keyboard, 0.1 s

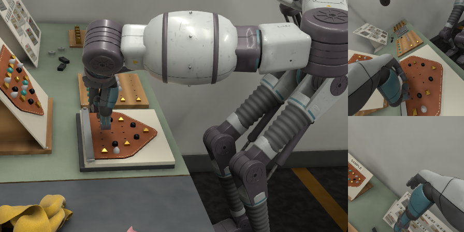R -387 157 1515, 0 100 0, -91 0 -41, 119, tips 21 -14 152, 30 130 154, 6 130 155. L -127 523 1048, 1 100 -4, 31 -4 -95, 0, tips 24 -43 134, 27 -71 136, 9 -56 79. Camera 1357, 3 42 91, 100 -8 0

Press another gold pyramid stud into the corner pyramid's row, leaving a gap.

L> f3 s1
